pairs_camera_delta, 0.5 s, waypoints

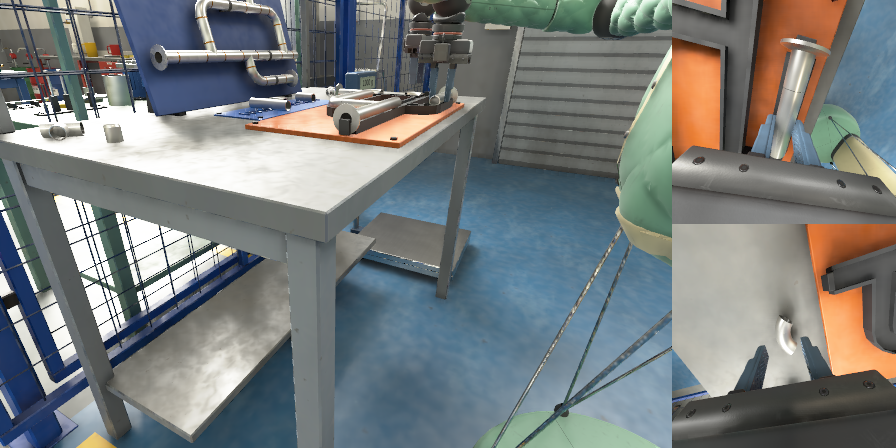R 244 -438 1122, -1 90 43, -53 36 -77, 46. L 250 -308 892, -1 90 43, 89 21 -41, 24. Camera 943, 1 -90 -43

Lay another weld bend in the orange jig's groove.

R: position x=+0 y=+7 z=+2 | L: position x=+0 y=-13 z=-5 rotation rx=+0.1 ry=+0.0 rz=+0.0 grip=+15
